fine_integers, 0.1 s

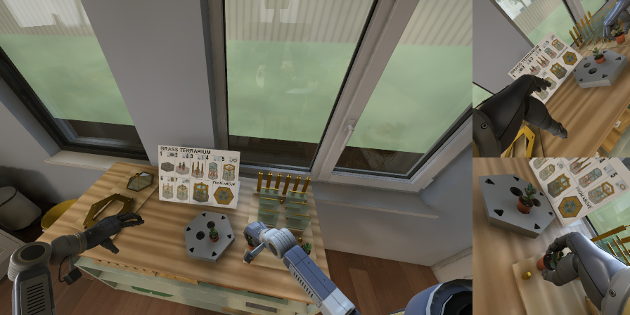R 434 -104 51, 0 0 -100, 91 42 0, 31, tips 15 22 124, 24 68 126, 7 68 125, -10 40 61, -21 40 56. L 446 354 174, 26 -22 -94, -72 60 -34, 96, tips 15 12 123, 21 -106 124, 4 -106 125, -13 -107 122, -28 -104 102. Base. Camera 117 -7 802, 75 -7 -65, -9 -100 0
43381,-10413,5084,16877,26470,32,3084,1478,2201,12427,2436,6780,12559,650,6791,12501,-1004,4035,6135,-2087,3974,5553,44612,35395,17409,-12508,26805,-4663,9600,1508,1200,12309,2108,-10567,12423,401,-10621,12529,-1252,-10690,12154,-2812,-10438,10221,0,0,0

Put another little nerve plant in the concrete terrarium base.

43389,-10352,5336,16877,26469,37,1630,1607,3935,12038,2295,5863,12347,621,5995,12225,-1009,4034,5961,-2084,3959,5360,44611,35409,17406,-12500,26793,-4669,9600,1508,1200,12309,2108,-10566,12423,401,-10620,12530,-1252,-10690,12154,-2812,-10437,10222,5,-1,0
